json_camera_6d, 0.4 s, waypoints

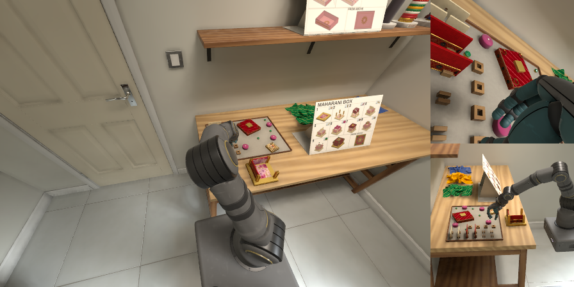R 97 -2 786, 7 68 73, 45 -67 59, 23, tips 13 21 104, 17 57 106, 3 57 105. Base. Camera 681, 0 -67 -75
{"arm": {"position": [0.097, -0.002, 0.786], "rotation": [-0.893, -0.282, 0.351, 0.445, -0.672, 0.592], "gripper": 0.023, "thumb": [0.013, 0.021, 0.104], "index": [0.017, 0.057, 0.106], "middle": [0.003, 0.057, 0.105]}, "base": [0.000, 0.000, 0.000]}

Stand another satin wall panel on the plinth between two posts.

{"arm": {"position": [0.040, -0.052, 0.844], "rotation": [-0.998, 0.054, -0.032, -0.062, -0.743, 0.666], "gripper": 0.023, "thumb": [0.013, 0.021, 0.104], "index": [0.017, 0.057, 0.105], "middle": [0.003, 0.057, 0.105]}, "base": [0.000, 0.000, 0.000]}
